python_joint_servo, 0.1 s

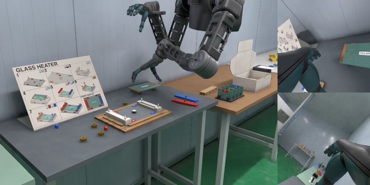R joints 10 6 -27 141 28 -64 -6, 419 41 449, 46 54 -70, 44 54 71, 96, tips 15 -12 123, 21 106 124, 4 106 125, -13 107 122. L joints 31 24 -80 118 1 -82 66, 343 -45 114, -1 -1 -100, -94 33 0, 96, tips 15 29 113, 21 -122 113, 4 -123 115, -13 -122 112. Torso joints 527. Base. Camera 746 1420 546, -22 -92 -31, -97 24 0
right.servo_j([0.177, 0.108, -0.477, 2.466, 0.484, -1.121, -0.102])
right.gripper.move(0.096)
right.move_thumb(0.015, -0.012, 0.123)
right.move_index(0.021, 0.106, 0.124)
right.move_middle(0.004, 0.106, 0.125)
right.move_ring(-0.013, 0.107, 0.122)
left.servo_j([0.533, 0.422, -1.404, 2.057, 0.020, -1.423, 1.148])
left.gripper.move(0.096)
left.move_thumb(0.015, 0.029, 0.113)
left.move_index(0.021, -0.122, 0.113)
left.move_middle(0.004, -0.123, 0.115)
left.move_ring(-0.013, -0.122, 0.112)
torso.move(0.527)
base.move(0.000, 0.000, 0.000)

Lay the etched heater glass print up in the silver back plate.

left.servo_j([0.564, 0.365, -1.430, 2.026, 0.057, -1.354, 1.056])
left.move_thumb(0.016, 0.029, 0.113)
left.move_index(0.021, -0.118, 0.116)
left.move_middle(0.004, -0.119, 0.118)
left.move_ring(-0.013, -0.120, 0.114)
